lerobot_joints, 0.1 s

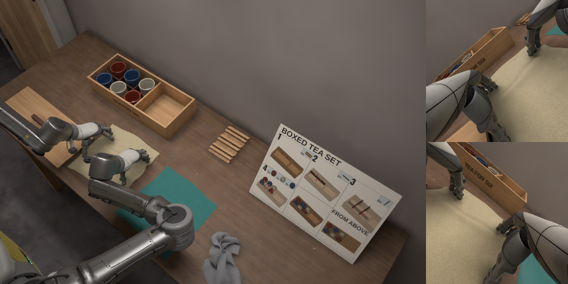R joints 74 30 -89 116 33 -83 100, 577 57 15, 2 0 -100, 99 15 2, 104, tips 9 -11 133, 25 111 135, 7 112 135, -11 110 132. L joints 75 73 -105 132 22 -57 99, 564 238 14, 2 0 -100, -100 8 -2, 104, tips 8 12 132, 25 -110 135, 7 -111 135, -11 -110 132. Torso joints 636. Base. Camera 220 -686 1300, 42 38 -83, 65 -76 -2
{"right_j1.pos": 74.3, "right_j2.pos": 30.0, "right_j3.pos": -88.7, "right_j4.pos": 115.8, "right_j5.pos": 33.0, "right_j6.pos": -82.6, "right_j7.pos": 100.4, "right_grip.pos": 100, "right_thumb_x.pos": 8.6, "right_thumb_y.pos": -10.9, "right_thumb_z.pos": 132.8, "right_index_x.pos": 25.0, "right_index_y.pos": 111.0, "right_index_z.pos": 135.2, "right_middle_x.pos": 6.7, "right_middle_y.pos": 111.8, "right_middle_z.pos": 135.3, "right_ring_x.pos": -11.4, "right_ring_y.pos": 110.3, "right_ring_z.pos": 131.8, "left_j1.pos": 74.7, "left_j2.pos": 73.2, "left_j3.pos": -105.3, "left_j4.pos": 131.9, "left_j5.pos": 22.0, "left_j6.pos": -56.6, "left_j7.pos": 99.5, "left_grip.pos": 100, "left_thumb_x.pos": 8.5, "left_thumb_y.pos": 12.2, "left_thumb_z.pos": 132.3, "left_index_x.pos": 25.1, "left_index_y.pos": -110.1, "left_index_z.pos": 135.4, "left_middle_x.pos": 6.6, "left_middle_y.pos": -111.1, "left_middle_z.pos": 134.8, "left_ring_x.pos": -11.4, "left_ring_y.pos": -110.0, "left_ring_z.pos": 131.7, "t1.pos": 636.2, "forward.pos": 0.0, "left.pos": 0.0, "turn_left.pos": 0.0}

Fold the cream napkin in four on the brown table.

{"right_j1.pos": 74.3, "right_j2.pos": 30.0, "right_j3.pos": -88.7, "right_j4.pos": 115.7, "right_j5.pos": 33.3, "right_j6.pos": -82.4, "right_j7.pos": 100.3, "right_grip.pos": 100, "right_thumb_x.pos": 8.9, "right_thumb_y.pos": -9.0, "right_thumb_z.pos": 133.5, "right_index_x.pos": 24.9, "right_index_y.pos": 110.8, "right_index_z.pos": 135.3, "right_middle_x.pos": 6.7, "right_middle_y.pos": 114.7, "right_middle_z.pos": 135.3, "right_ring_x.pos": -11.4, "right_ring_y.pos": 112.8, "right_ring_z.pos": 130.8, "left_j1.pos": 74.7, "left_j2.pos": 73.1, "left_j3.pos": -105.4, "left_j4.pos": 131.6, "left_j5.pos": 22.6, "left_j6.pos": -56.3, "left_j7.pos": 99.2, "left_grip.pos": 100, "left_thumb_x.pos": 8.7, "left_thumb_y.pos": 10.0, "left_thumb_z.pos": 133.1, "left_index_x.pos": 25.1, "left_index_y.pos": -112.1, "left_index_z.pos": 135.4, "left_middle_x.pos": 6.6, "left_middle_y.pos": -116.4, "left_middle_z.pos": 135.8, "left_ring_x.pos": -11.4, "left_ring_y.pos": -113.0, "left_ring_z.pos": 131.7, "t1.pos": 636.0, "forward.pos": 0.0, "left.pos": -0.2, "turn_left.pos": 0.0}
